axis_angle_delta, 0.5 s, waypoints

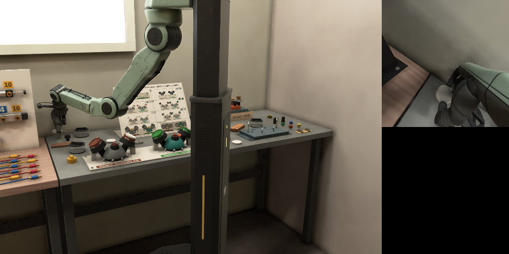R 768 -208 32, -1 0 -100, 65 -76 0, 28, tips 22 23 129, 22 88 130, 8 53 87, -14 49 78. Base. Camera -406 1319 568, 26 -93 -27, -96 -27 0

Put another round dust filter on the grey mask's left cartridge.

position: -7.9 6.0 4.9; rotation: -0.42 0.60 0.68 10.4; gripper: 2.9; thumb: 0.0 0.0 0.0; index: 0.0 -0.1 0.0; middle: 0.0 0.0 0.1; ring: 0.0 0.0 0.0
base: 0.0 0.0 0.0
